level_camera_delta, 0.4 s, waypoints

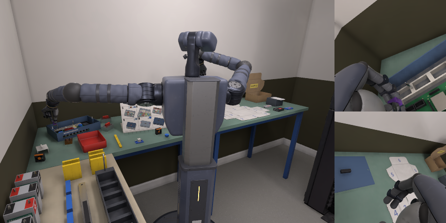R 237 218 1471, -1 100 0, 36 0 93, 29, tips 15 25 124, 24 69 125, 7 69 125, -10 40 66, -21 39 60. L -725 449 1164, -4 100 4, 75 5 -65, 2, tips 15 -38 123, 24 -55 126, 7 -56 125, -10 -43 56, -22 -42 51. Base. Camera 547, 0 31 95, 100 -1 0

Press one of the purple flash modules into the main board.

R499500501500500500500t500500500i501500499r500500500l500500500 L500536502500497501498t509458473i493526486m497522487r500501501l501501501 B500500500
